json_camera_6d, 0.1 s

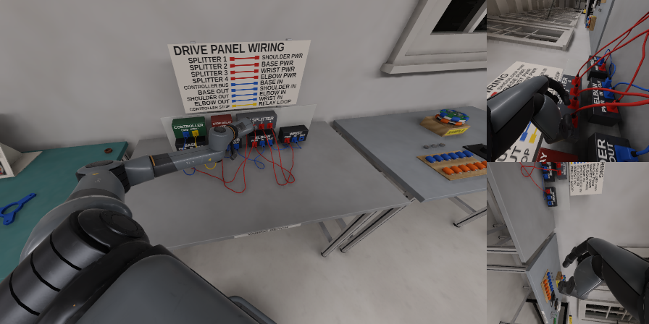R 577 136 312, 68 20 70, -33 -78 54, 17, tips 16 23 123, 26 69 125, 6 44 75, -13 40 67. L 14 -151 780, 3 -12 99, -85 52 9, 7, tips 16 -30 107, 25 -63 109, 6 -44 65, -14 -43 57. Base. Head 30 44. Camera 597, 0 -72 -70
{"right": {"position": [0.577, 0.136, 0.312], "rotation": [-0.653, 0.596, 0.467, -0.327, -0.779, 0.536], "gripper": 0.017, "thumb": [0.016, 0.023, 0.123], "index": [0.026, 0.069, 0.125], "middle": [0.006, 0.044, 0.075], "ring": [-0.013, 0.040, 0.067]}, "left": {"position": [0.014, -0.151, 0.780], "rotation": [0.523, 0.848, 0.086, -0.852, 0.516, 0.088], "gripper": 0.007, "thumb": [0.016, -0.030, 0.107], "index": [0.025, -0.063, 0.109], "middle": [0.006, -0.044, 0.065], "ring": [-0.014, -0.043, 0.057]}, "base": [0.000, 0.000, 0.000], "head": [0.527, 0.769]}

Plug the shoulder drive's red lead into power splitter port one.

{"right": {"position": [0.577, 0.136, 0.311], "rotation": [-0.653, 0.595, 0.468, -0.327, -0.779, 0.535], "gripper": 0.017, "thumb": [0.016, 0.024, 0.123], "index": [0.026, 0.069, 0.125], "middle": [0.006, 0.044, 0.075], "ring": [-0.013, 0.040, 0.067]}, "left": {"position": [0.022, -0.120, 0.747], "rotation": [0.522, 0.849, 0.085, -0.852, 0.515, 0.087], "gripper": 0.016, "thumb": [0.017, -0.024, 0.108], "index": [0.026, -0.069, 0.109], "middle": [0.006, -0.043, 0.072], "ring": [-0.014, -0.040, 0.064]}, "base": [0.000, 0.000, 0.000], "head": [0.524, 0.769]}
